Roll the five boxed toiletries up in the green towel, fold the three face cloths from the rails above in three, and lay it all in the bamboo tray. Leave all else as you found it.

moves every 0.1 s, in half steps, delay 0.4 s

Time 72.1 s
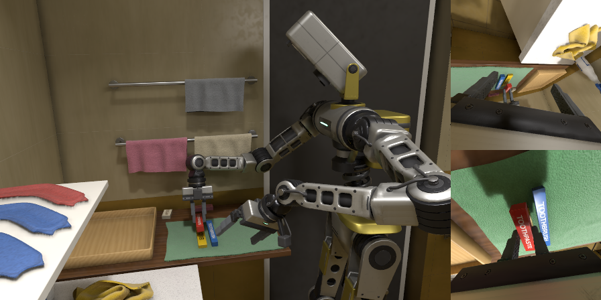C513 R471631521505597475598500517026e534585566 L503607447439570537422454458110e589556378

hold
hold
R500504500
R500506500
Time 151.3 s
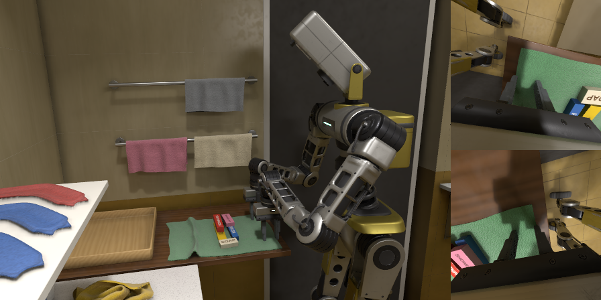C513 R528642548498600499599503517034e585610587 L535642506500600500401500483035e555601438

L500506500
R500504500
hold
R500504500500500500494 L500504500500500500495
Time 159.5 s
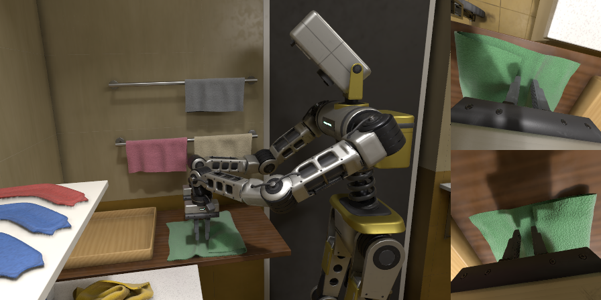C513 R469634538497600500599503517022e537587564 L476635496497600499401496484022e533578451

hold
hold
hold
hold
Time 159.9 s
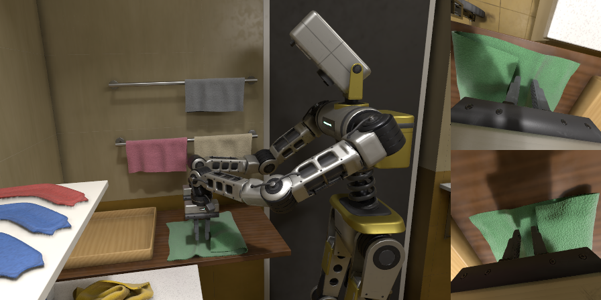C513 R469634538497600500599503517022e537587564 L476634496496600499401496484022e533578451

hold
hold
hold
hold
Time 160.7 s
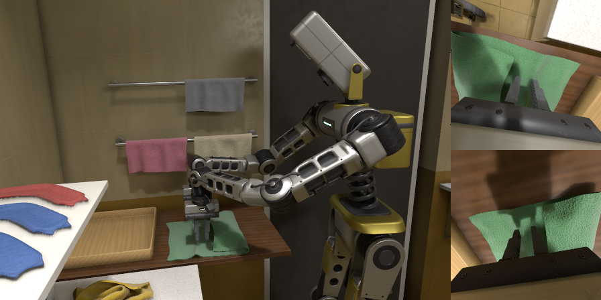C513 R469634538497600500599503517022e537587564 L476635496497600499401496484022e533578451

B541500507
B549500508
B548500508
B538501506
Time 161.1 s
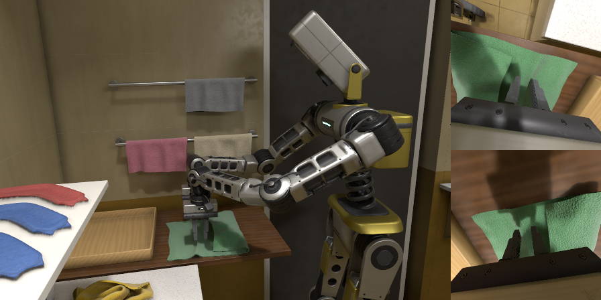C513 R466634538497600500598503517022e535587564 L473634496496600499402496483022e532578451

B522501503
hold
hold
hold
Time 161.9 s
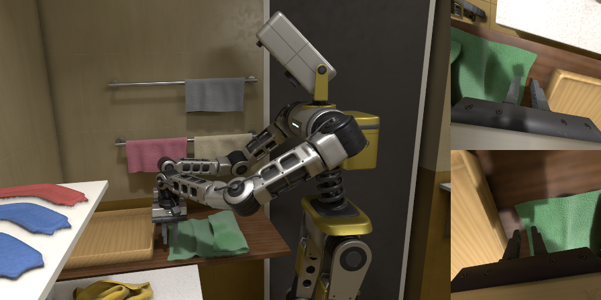C513 R442634533497600499598503520022e510587561 L450634492496600499402496481022e509578448

hold
R504504501 L504504501
R508510500500502500505 L509508502500502500505
R513514502 L511514502502502498500
R515518501500502498503 L511518502502502498500
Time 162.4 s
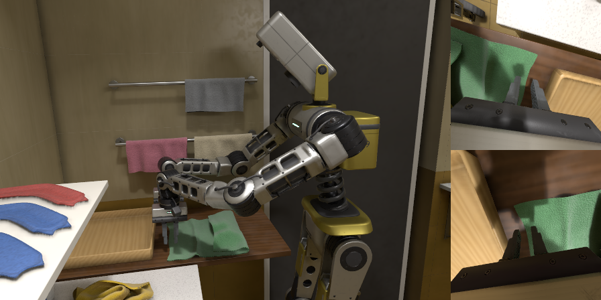C513 R442634533497600499598503520022e510587561 L450635491497600499402496481022e509578448

R513520502502504498500 L511520502502502498500
R510518500502504498500 L509518502502502498500
R508516500 L504516501
R504514501500500498500 L502514502500502498503
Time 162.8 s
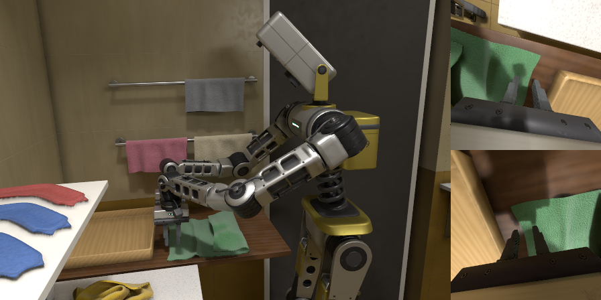C513 R444637534497600500598503519030e511589562 L451637492498600499402497482027e509579448

R500510500500500498500 L502510500
R500506498500500498500 L500506500500500498500
hold
hold
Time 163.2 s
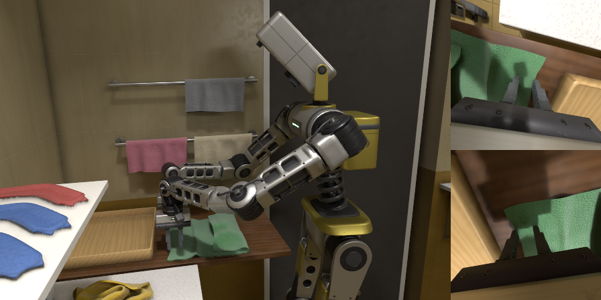C513 R446640534499600500599501517030e512590562 L453640492499600500402499483027e510581448

hold
L500500500
hold
hold
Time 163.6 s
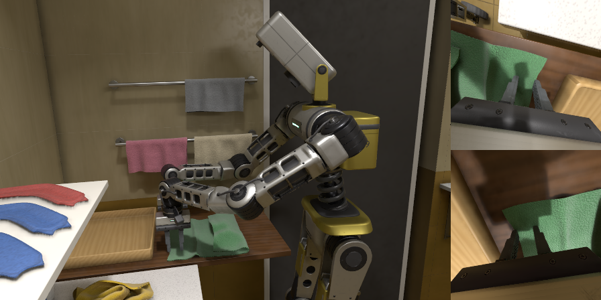C513 R446642534500600500599500517030e512590562 L453642492500600500401500483030e510581449

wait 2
R502500502 L502500500
hold
L502500500
R500500500
hold
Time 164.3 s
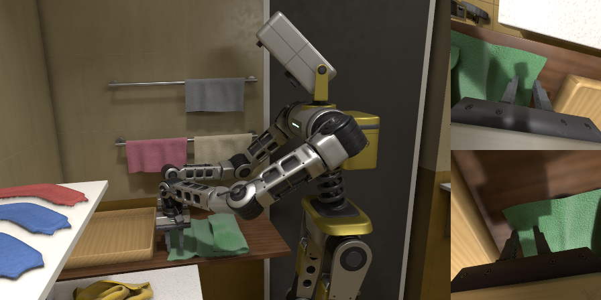C513 R446641534500600500599500517030e512590562 L453642492500600500401500483030e510581449

hold
R500502500 L500502500
R500504500 L500504500
R500506500 L500506500
R500506500 L500506500
R500508500500500500492 L500506500500500500492
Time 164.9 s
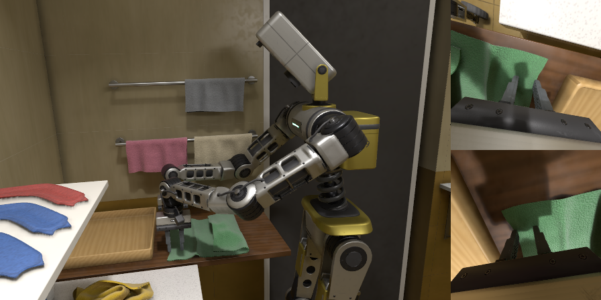C513 R446642534500600500599500517030e512590562 L454642492500600500401500483030e511581448

hold
L500506500
hold
R502508500500500498494 L500506500500500500494
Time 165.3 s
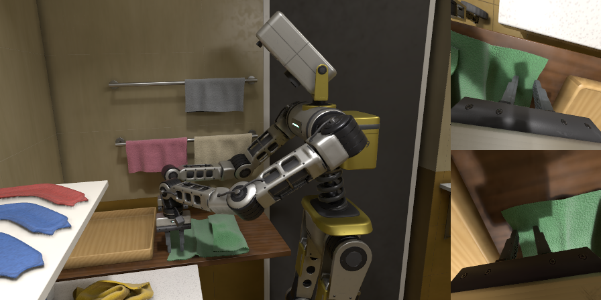C513 R446642534500600500599500517030e513590562 L454643492500600500401500483030e511581449

hold
hold
R500506500500500500500
R500506500500500500494 L500506500500500500494
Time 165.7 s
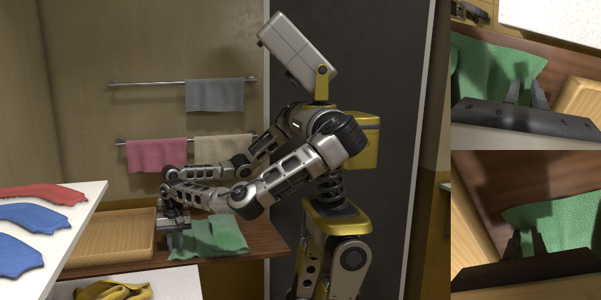C513 R446642534500600500599500517017e512590562 L454643492500600500401500483017e511581449

hold
hold
hold
R500508500500500500496 L500506500500500498496
hold
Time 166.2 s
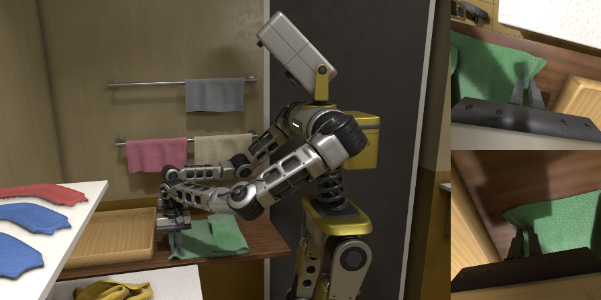C513 R446642534500600500599500517011e512590562 L454643492500600500401500483011e511582449

hold
R500506500
R500506500500500498495
hold
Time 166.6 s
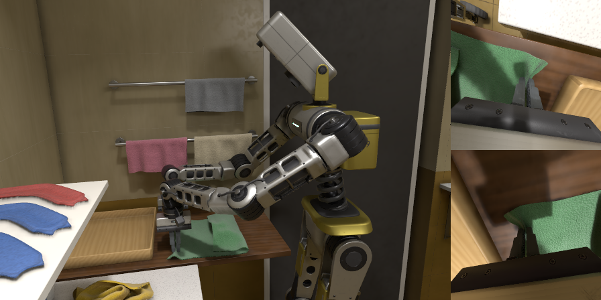C513 R446642534500600500599500517005e512590562 L454643492500600500401500483005e511581449

hold
hold
hold
hold
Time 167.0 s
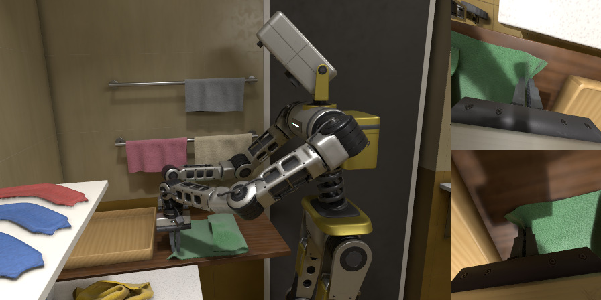C513 R446642534500600500599500517003e512590562 L454643492500600500401500483005e511581449

hold
hold
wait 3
R500508502
hold
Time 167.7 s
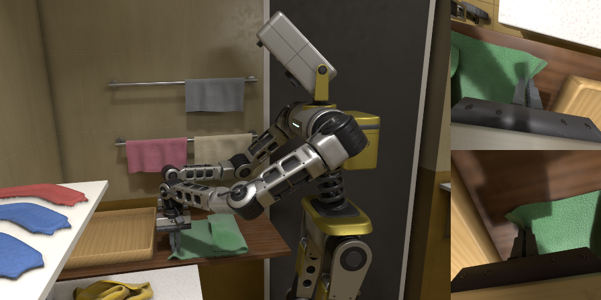C513 R446642534500600500599500517003e512590562 L454643492500600500401500483005e511581449

hold
R500506500
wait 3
R500508502
hold
hold
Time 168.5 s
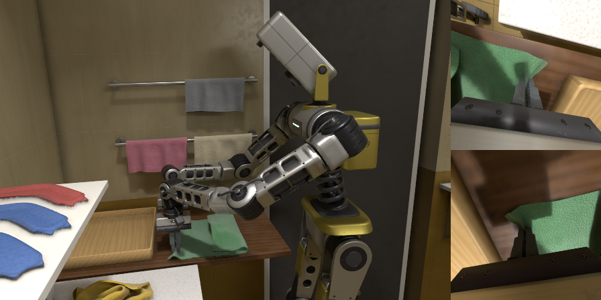C513 R446642534500600500599500517003e512590562 L454643492500600500401500483005e511581449

hold
hold
hold
hold
hold
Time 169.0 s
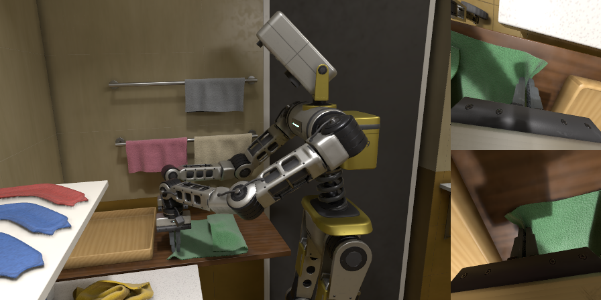C513 R446642534500600500599500517003e512590562 L454643492500600500401500483005e511581449

R500506500
hold
hold
R500508502
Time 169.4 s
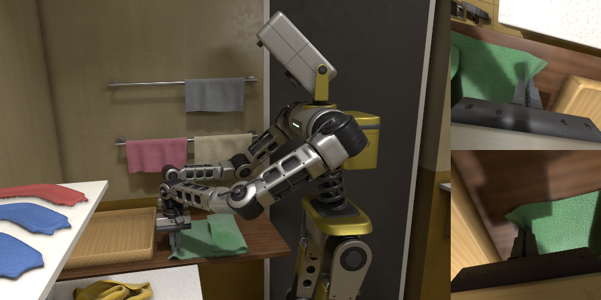C513 R446642534500600500599500517003e512590562 L454643492500600500401500483005e511581449

hold
hold
hold
hold
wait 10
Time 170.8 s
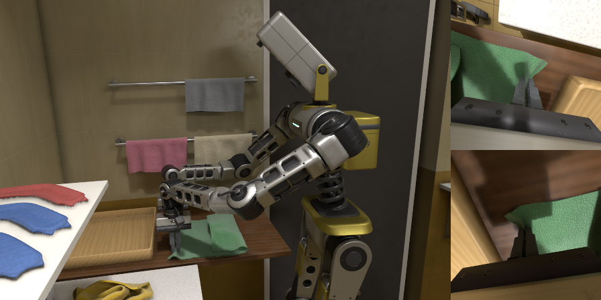C513 R446642534500600500599500517003e512590562 L454643492500600500401500483005e511581449

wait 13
R500506500e509510484
Re514514471
Re514512467
Re514508467
Re513508471
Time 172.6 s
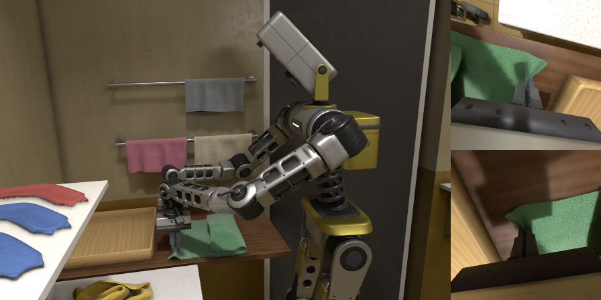C513 R446642534500600500599500517003e512590562 L454643492500600500401500483005e511581449

L500506500500500500495
hold
hold
hold
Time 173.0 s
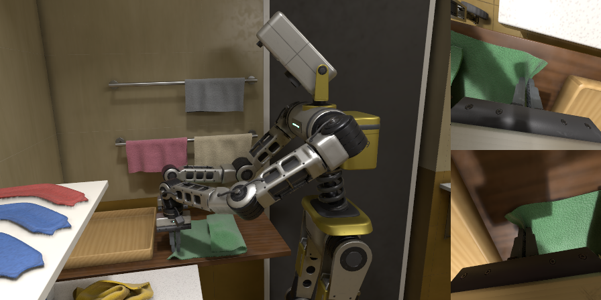C513 R446642534500600500599500517003e515592555 L454643492500600500401500483005e511581449

hold
R502502502499500506500 L500498500501500506500
R505494503498500513500 L502490500498500513500
R509484504496500519500 L504480499498498519500
R511472504495500524500 L506470501497498525500
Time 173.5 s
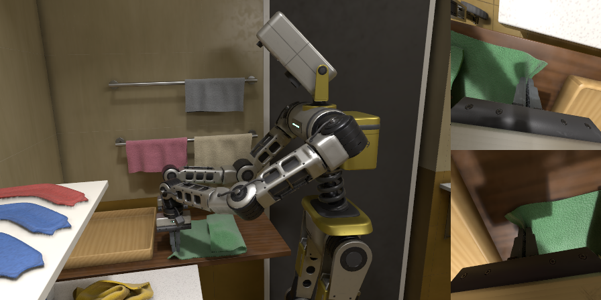C513 R446642534500600500599500517003e515593553 L454643492500600499401500483003e511582449

R513464504495500527500 L511460502496500529500
R515458503496500531500 L515456503494500530500
R517454503494500532500 L519454502494500530500
R519454504494500530500 L521454504494500530500
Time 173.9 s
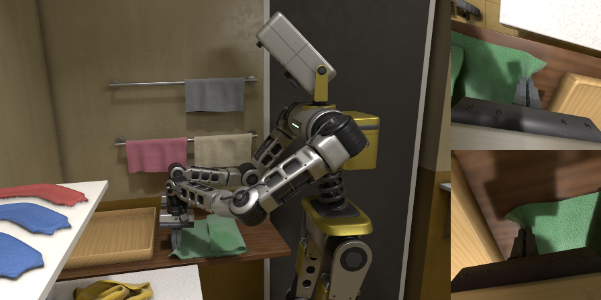C513 R447640534489599498598511517003e520598555 L454640492489599499402489483003e512584445

R523458503495500527500 L523458503495500527500
R523464503497500525500 L523464503495500526500
R519472504496500519500e538514507 L519474502496500519500
R513480504496500513500 L513482502496500513500
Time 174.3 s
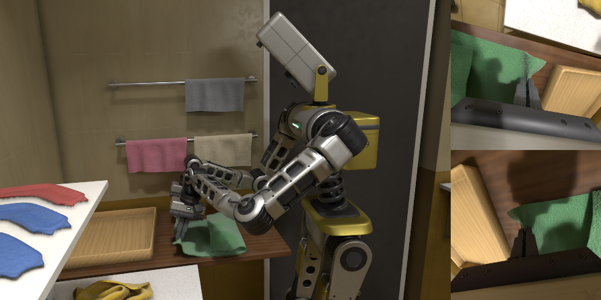C513 R451630535467594494593533516003e530605559 L458630493467594495407467484003e515586437

R506490501 L506492501499500506500
L502498502
hold
hold
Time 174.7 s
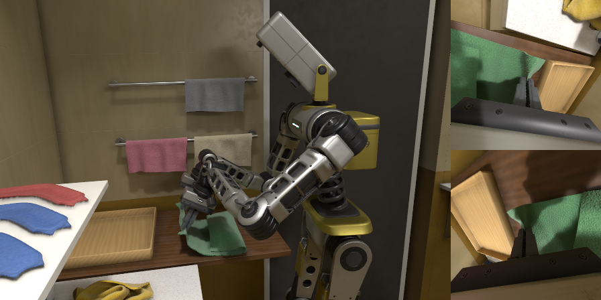C513 R455623536452587491586549515003e541610562 L462622494452587492414451485003e517587433

L500500500 B498500500
B491500499
B477500497
B461500495
B449500493
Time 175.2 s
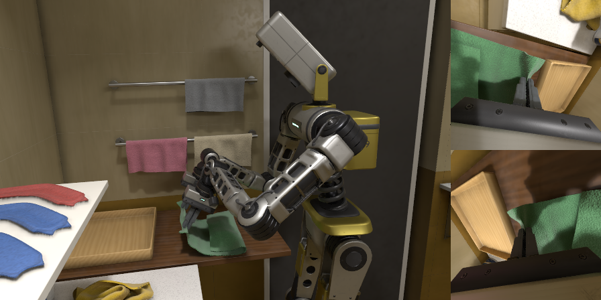C513 R456622536451587492586549515003e541610562 L463622494451587492415450485003e517587433

B445500493
B448501493
B457501494
B470500496
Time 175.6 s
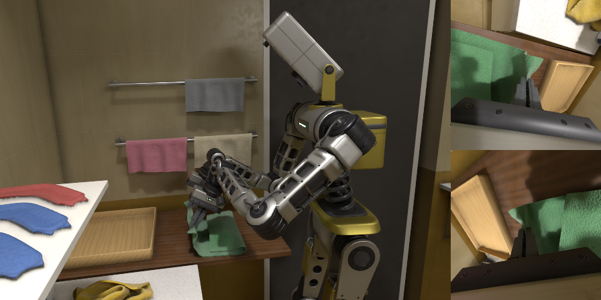C513 R467622538451587492586549514003e557610564 L474622495451587493414451486003e531587434

B487500498
hold
hold
hold
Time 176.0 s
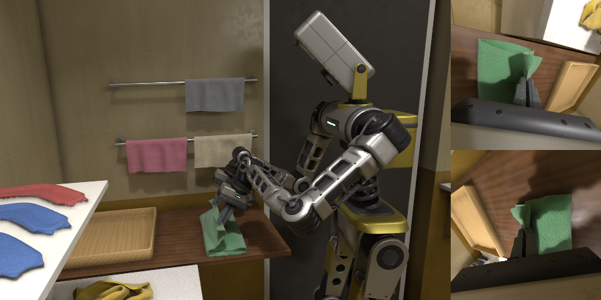C513 R489622541451587493586550512003e577610565 L495622498450587494414450487003e549587436

hold
hold
hold
hold
